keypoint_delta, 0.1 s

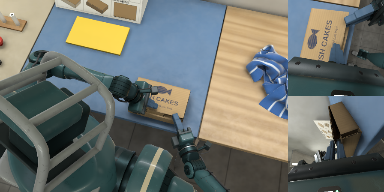R 88 1120 404, -28 12 95, -4 99 -14, 8. L 7 1101 447, 53 85 1, -25 17 -95, 0. Base. Camera 1184, -3 91 40, 100 3 0

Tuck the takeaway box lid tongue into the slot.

R507496478500496500500504499 L500500500499501496501499504 B500500500
